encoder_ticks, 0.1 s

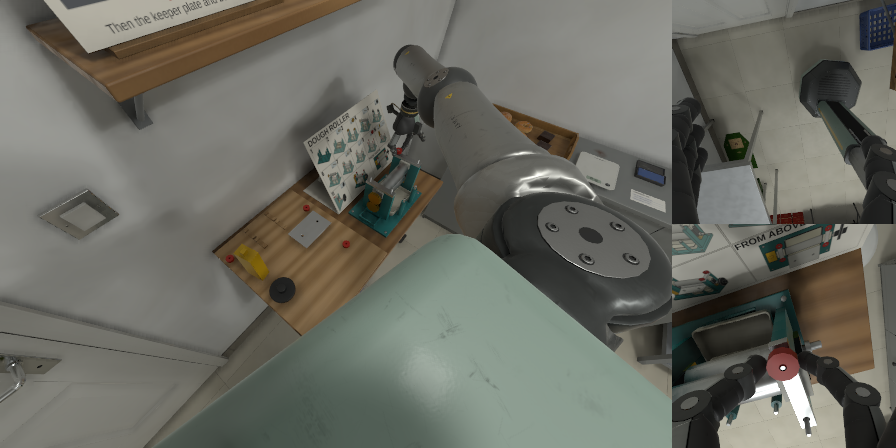R joints 86 43 -127 18 -71 36 162, 561 -655 175, 1 -1 -100, 3 -100 1, 24, tips 0 -23 145, 23 103 128, 0 19 150, -23 102 130. L joints 21 147 -7 115 -83 57 -166, 294 468 577, 0 -2 -100, 0 -100 2, 126, tips 0 76 145, 23 -74 147, 0 -74 147, -23 -74 147. Torso joints 932. Base. Head -36 56. Camera 112 -42 766, 45 -32 -83, -59 -81 0
3021,2537,602,2258,1246,2457,3887,24,0,-23,145,23,103,128,0,19,150,-23,102,130,2291,3715,1963,3357,1100,2696,154,126,0,76,145,23,-74,147,0,-74,147,-23,-74,147,932,0,0,2048,1640,2688

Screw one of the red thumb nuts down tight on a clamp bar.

3059,2569,550,2351,1297,2464,3674,31,0,-29,145,23,103,128,0,23,148,-23,101,131,2293,3713,1962,3360,1102,2693,156,126,0,76,145,23,-74,147,0,-74,147,-23,-74,147,933,0,0,2048,1642,2688
